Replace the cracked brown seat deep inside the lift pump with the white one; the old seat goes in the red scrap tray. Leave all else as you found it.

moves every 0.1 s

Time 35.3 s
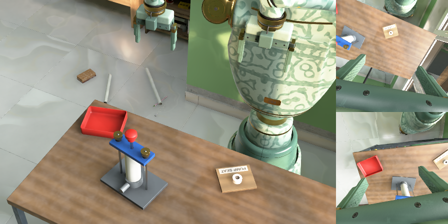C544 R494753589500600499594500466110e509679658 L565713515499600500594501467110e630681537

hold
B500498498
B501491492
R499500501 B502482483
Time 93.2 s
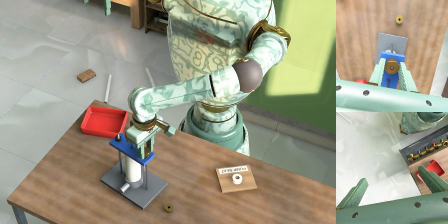C544 R438765660500600500574500433110e479691717 L486797510500600500443500418029e556725519

L501499500500445500500
L500499500500449500500
L500499500500468500500
L500499500500488500500
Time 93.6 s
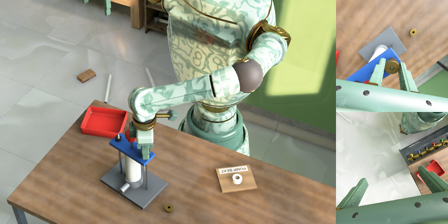C544 R438765660500600500574500433110e479691717 L486797510500600500508500400029e556725519

hold
hold
L501499500500500500510
L501499500500500500506
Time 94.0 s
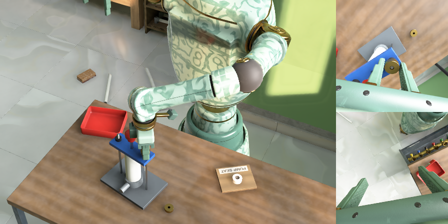C544 R438765660500600500574500433110e479691717 L486797510500600500510500400039e556725519

L500500500500504500500
L500500500500523500500
L500500501500544500500
L500500501500553500500
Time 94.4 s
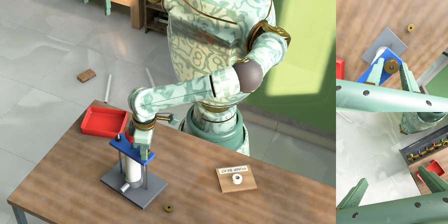C544 R438765660500600500574500433110e479691717 L486797510500600500476500403035e556725519

L500500500500554500500
L500499500500555500500
L500499500499555500500
L501500500499554500500
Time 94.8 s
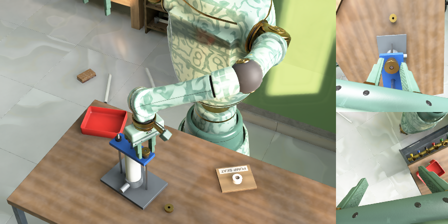C544 R438765660500600500574500433110e479691717 L486797510500600500413500451035e556726519

L501500500500555500500
L500499500500554500500
L500499500500555500500
L500499501500555500500
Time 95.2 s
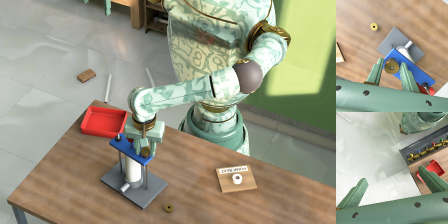C544 R438765660500600500574500433110e479691717 L486797510500600500405500531035e556726519

L500500501500554500500
L500500500500555500500
L501500500500555500500
L501499500500554500500
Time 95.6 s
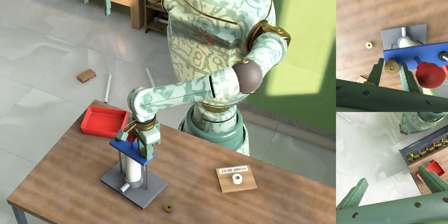C544 R438765660500600500574500433110e479691717 L486797510501600500459500591035e556726519

L500499500500554500500e501498501
L500499500500555500500
L500500500500554500500
L501500500500554500500
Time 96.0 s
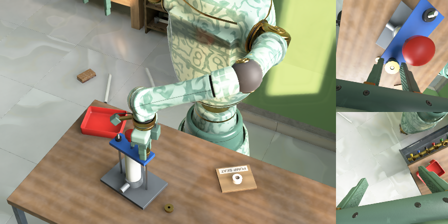C544 R438765660500600500574500433110e479691717 L486797510500600500538500593035e556726519

L501499500500554500500
L500499501500555500500
L500499501500555500500
L500500500500555500500
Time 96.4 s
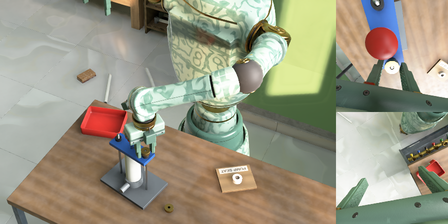C544 R438765660500600500574500433110e479691717 L486797510500600500594500535035e556726519

L500500500500554500500
L500500500500555500500
L501499500500555500500
L501499500500555500500
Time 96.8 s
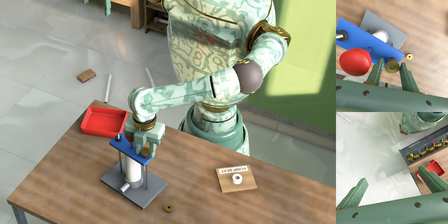C544 R438765660500600500574500433110e479691717 L486797510500600500589500455035e556726519

L500500501500550500500
L500500501500532500500
hold
hold
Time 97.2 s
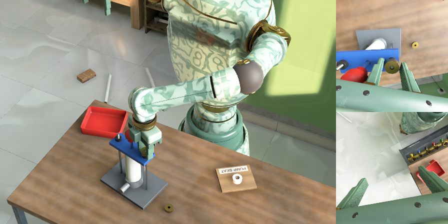C544 R438765660500600500574500433110e479691717 L486797510500600500558500418035e556726519

hold
L500499500500500500490
hold
hold
hold
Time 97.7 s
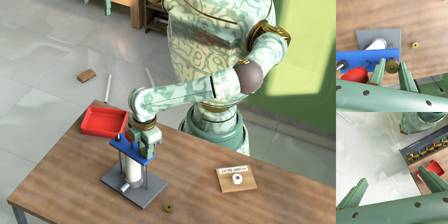C544 R438765660500600500574500433110e479691717 L486797510500600500558500419029e556726519

L501500500500488500495
L501500500500466500500
L501499500500451499500
L500499500500445500500
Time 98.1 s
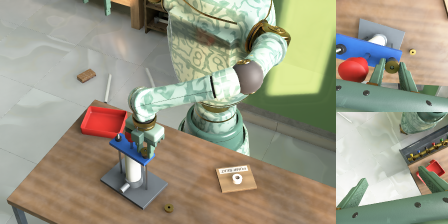C544 R438765660500600500574500433110e479691717 L486797510500600500587500450029e556726519

L500499500500445500500e498497502
L500499500500446500500
L500499500500446500500
L500499500500445500500
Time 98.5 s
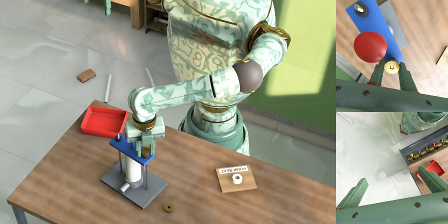C544 R438765660500600500574500433110e480692717 L486797510500600500598500520029e556725519

L500499500500445500500
L500499500500445500500
L500499500500445500500
L500499500500445500500
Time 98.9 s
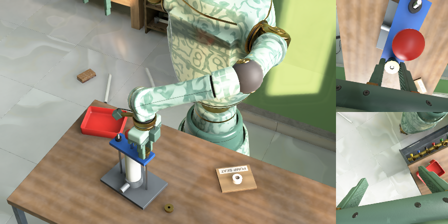C544 R438765660500600500574500433110e480692717 L486797510500600500543500590029e556726519

L500499500500445500500
L500499500500446500500
L500499500500445500500
L500499500500445500500
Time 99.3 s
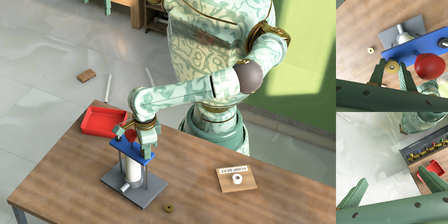C544 R438765660500600500574500433110e480692717 L486797510500600500463500593029e556726519

L500499500500446500500e500498501
L500499500500445500500
L500499500500445500500
L500499499500446500500
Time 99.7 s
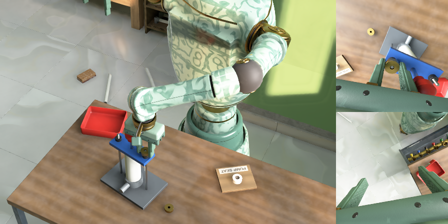C544 R438765660500600499574500433110e479691717 L486797510500600500407500536029e556726519

L500499499500446500500
L500499499500445500500
L500499499500445500500
L500499499500445500500e500498501
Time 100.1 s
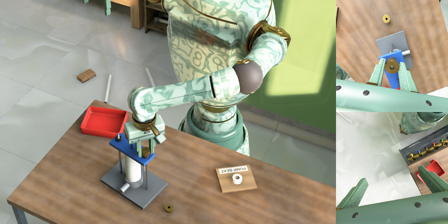C544 R438765660500600500574500433110e479691717 L486797510500600501410501456029e556726519

L500499499500445500500
L500499499499445500500
L501499500499445500500
L501499500500445500500
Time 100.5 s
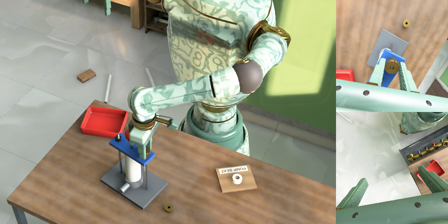C544 R438765660500600500574500433110e479691717 L486796510500600500461500408029e556726519

L501499500500457500500
L501499500500480500500
L500499500500495500500
hold
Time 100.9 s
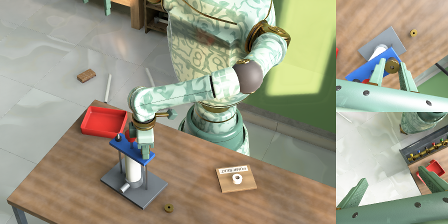C544 R438765660500600500574500433110e479691717 L486796510500600500510500400029e556726519

hold
L501499500500500500510
L501499500500500500506
hold
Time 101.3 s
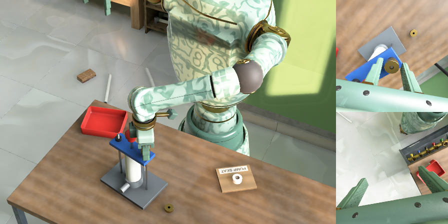C544 R438765660500600500574500433110e479691717 L486796510500600500510500400037e556726519

L500500500
L500500500500513500500
L500500501500534500500
L500500501500549500500
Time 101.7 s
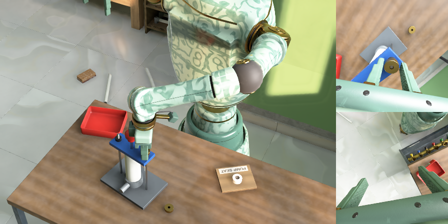C544 R438765660500600500574500433110e479691717 L486796510500600500486500401035e556726519

L501500500500554500500
L501499500500554500500
L500499500500555500500
L500499500500555500500
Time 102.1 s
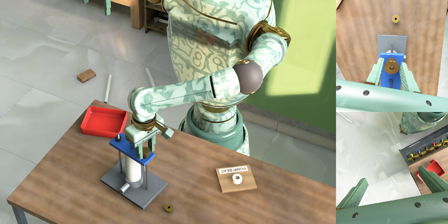C544 R438765660500600500574500433110e479691717 L486796510500600500425501434035e556726519

L500500501500554500500
L501500501500554500500
L501500500500555501500e499497501
L500499500500555501500
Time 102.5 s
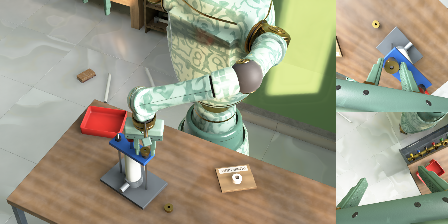C544 R438765660500600500574500433110e480692717 L486797510501600501401501511035e556726519

L500499500499554500500
L500499500499554500500
L501500500500555500500
L501500500500555500500
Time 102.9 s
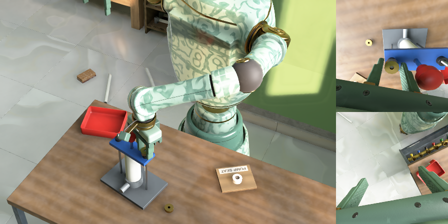C544 R438765660500600500574500433110e480692717 L486796510500600500448500586035e556725519

L500500500500555500500
L500499500500555500500
L500499500500555500500
L501500500500555500500
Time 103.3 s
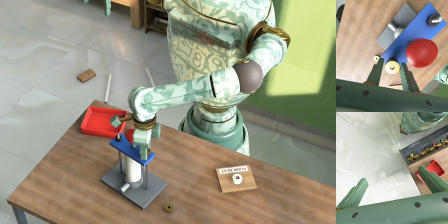C544 R438765660500600500574500433110e480692717 L486796510500600500528500596035e556726519

L501500500500555500500
L500499501500555500500
L500499501500554500500
L500500500500554500500
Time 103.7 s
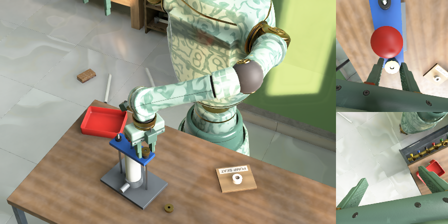C544 R438765660500600500574500433110e480692717 L486796510500600500589500545035e556726519

L500500500500555500500
L500499500500555500500
L501499500500554500500
L501499501500555500500
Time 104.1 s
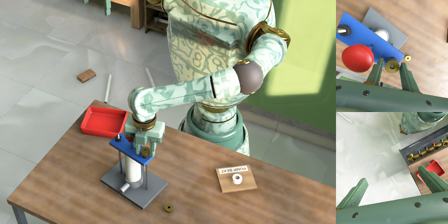C544 R438765660500600500574500433110e480692717 L486796510500600500593500464035e556726519

L500500501500554500500
L500500500499542500500
L500500500499521500500
hold
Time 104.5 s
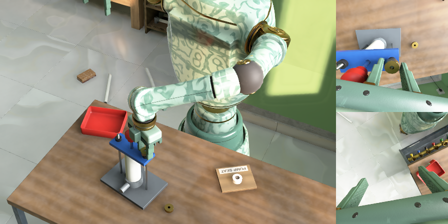C544 R438765660500600500574500433110e480692717 L486797510500600500558500419035e556726519

hold
L501499500500499500490
hold
hold
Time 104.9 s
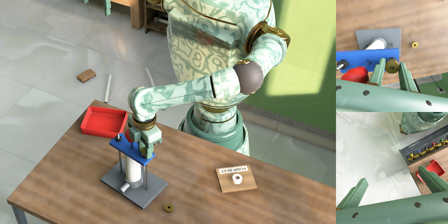C544 R438765660500600500574500433110e480692717 L486797510500600500558500419029e556726519

hold
L501499500500496500495
L500499500500477500500
L500499500501457500500
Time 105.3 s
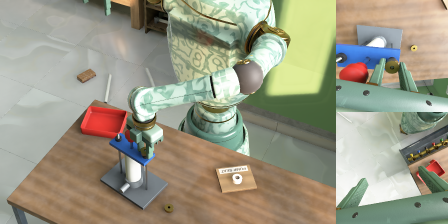C544 R438765660500600500574500433110e480692717 L486797510500600500576500435029e556726519

L500499500501448500500
L501499500500446500500
L501499500500445500500
L501499500500445500500
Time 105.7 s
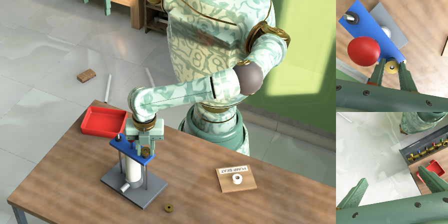C544 R438765660500600500574500433110e480692717 L486796510500600501599500510029e556727519

L500499500500445500500
L500499500500446500500
L500499500499446500500
L500499500500445500500
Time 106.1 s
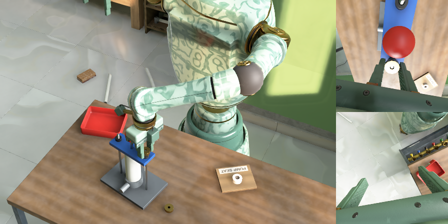C544 R438765660500600500574500433110e480692717 L486796510500600500560500580029e556727518

L500499500500445500500
L500499500500445500500e499498501
L500499500500445500500
L500499500500445500500
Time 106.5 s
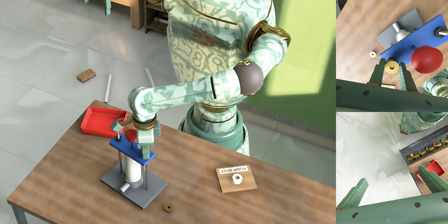C544 R438765660500600500574500433110e480692717 L486796510500600500482500598029e556727518

L500499500500445500500
L500499500500446500500
L500499500500446500500
L500499500500445500500
